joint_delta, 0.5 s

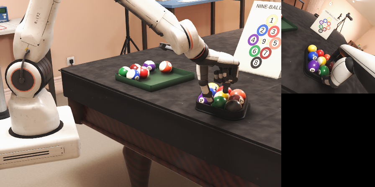R joints 19 14 115 63 39 -112, 660 -51 70, 19 10 -98, 89 41 21, 34, tips 20 29 176, 21 104 178, 9 64 89, -15 61 80, -31 60 72. Torso joints 405. Camera 96 -1301 534, 22 92 -32, 97 -25 -5

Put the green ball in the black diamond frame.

R516355524331573654505t501496500i500504500m500498515r501496510l500497508
